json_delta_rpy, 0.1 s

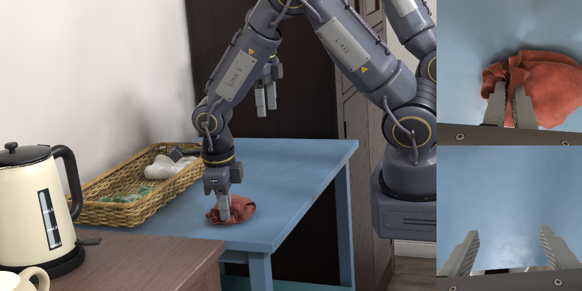R 481 -139 932, 0 0 -100, 0 -100 0, 70. L 442 255 801, 4 -16 -99, 17 -97 17, 9. Base. Camera -159 1558 1337, 41 -88 -26, -91 -39 -10

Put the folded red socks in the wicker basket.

{"left": {"position": {"x": 0.2, "y": -0.5, "z": 3.0}, "grip": 0.06}}
